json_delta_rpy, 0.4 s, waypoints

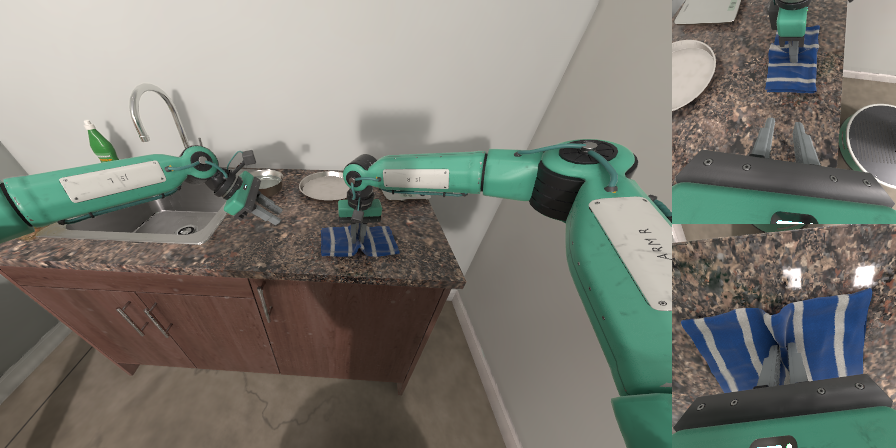R 666 -106 924, 0 -1 -100, 3 100 -1, 12. L 667 117 1018, 12 -67 -73, -98 5 -20, 26. Camera 142 -5 1381, 79 -6 -61, -7 -100 0

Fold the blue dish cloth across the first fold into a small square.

{"right": {"position": {"x": -0.2, "y": -3.2, "z": -3.8}, "rotation": {"roll": -0.1, "pitch": 0.1, "yaw": 0.0}, "grip": 0.35}, "left": {"position": {"x": 0.4, "y": 0.0, "z": -0.4}}}
